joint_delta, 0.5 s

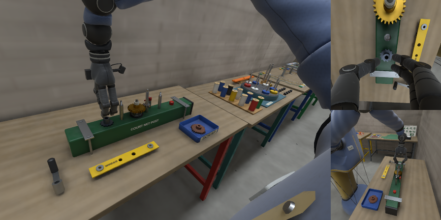R joints 125 17 -118 112 -63 25 1, 676 10 150, 0 0 -100, -100 -2 0, 28, tips 0 -26 176, 15 25 178, -15 25 178. Torso joints 562. Camera 152 163 472, 65 -56 -51, -60 -79 11

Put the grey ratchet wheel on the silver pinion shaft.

R471498492505509466505492t500504500i500497500m500496500
